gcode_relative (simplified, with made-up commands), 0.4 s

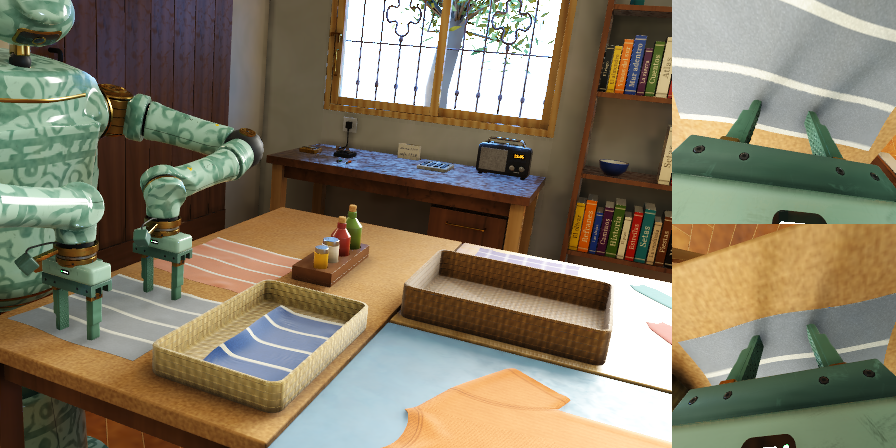R 374 -130 13, 0 0 -100, -100 1 0, 60. L 377 87 13, 0 0 -100, -100 1 0, 60. Base. Camera 1152 -874 505, -38 89 -26, 91 41 8

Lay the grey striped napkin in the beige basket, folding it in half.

T1 G91 G1 X0.4 Y-0.7 Z2.1 A-0.2 B0.1 C0.1 S46.8
T2 G91 G1 X-0.6 Y-0.3 Z2.7 A0.0 B0.0 C0.0 S41.4
